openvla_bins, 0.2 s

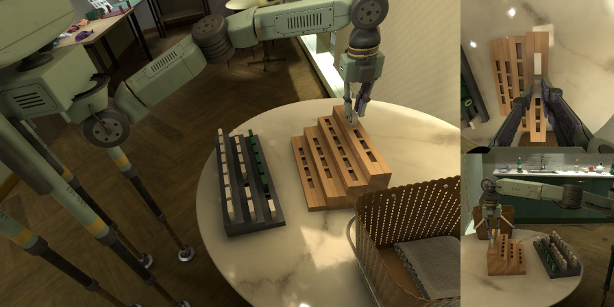R 337 -123 680, 19 73 65, 98 -12 -15, 17. Base. Camera 1346, -19 -73 -65

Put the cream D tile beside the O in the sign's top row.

100 121 123 138 167 163 35 128 128 128
